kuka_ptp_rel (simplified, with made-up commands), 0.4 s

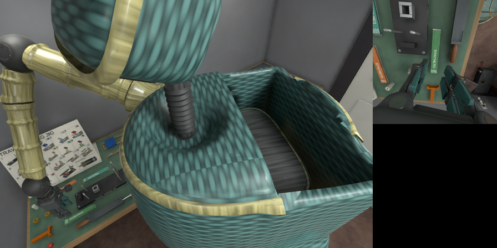R joints 117 21 23 112 95 28 -117, 675 -169 110, 9 1 -100, -20 98 0, 38. Torso joints 826. Base. Camera 50 258 954, -1 -71 -71, -98 13 -11

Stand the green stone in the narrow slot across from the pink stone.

PTP_REL {A1 -4.55, A2 1.82, A3 2.79, A4 -3.51, A5 5.68, A6 5.40, A7 -19.66}
